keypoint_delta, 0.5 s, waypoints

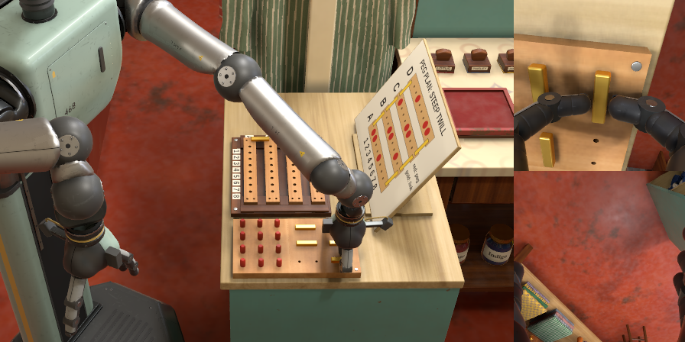R -254 1018 811, 0 100 0, 44 0 90, 126, tips 0 -75 145, 23 74 147, 0 74 147, -23 74 147. L 203 1293 1133, -1 100 8, 2 8 -100, 13, tips 0 16 129, 23 -102 129, 0 -14 131, -23 -102 129. Base. Camera 1300, 1 67 74, 100 -1 0

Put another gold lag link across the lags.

R500500500500500500499500500t500500500i500500500m500500500r500500500 L499503500501498508501500492t500497498i500504503m500507498r500504503 B500500500
